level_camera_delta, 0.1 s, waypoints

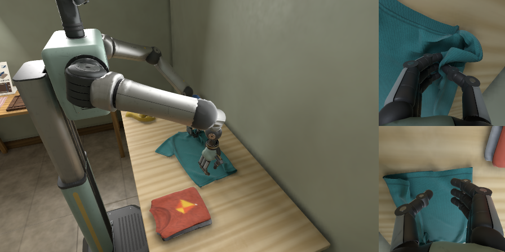R 113 823 803, 0 100 0, -89 0 -46, 36, tips 0 -28 145, 23 26 146, 0 26 147, -23 26 147. L 47 863 1158, 23 97 8, 86 -24 44, 3, tips 0 9 143, 23 -8 145, 0 -12 147, -23 -8 145. Base. Camera 897, 0 57 82, 100 0 0

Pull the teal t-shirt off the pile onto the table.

R501500499500500500499t500500500i500499500m500499500r500500500 L497502499499499505510t500508502i500494501m500497500r500494501 B500500500
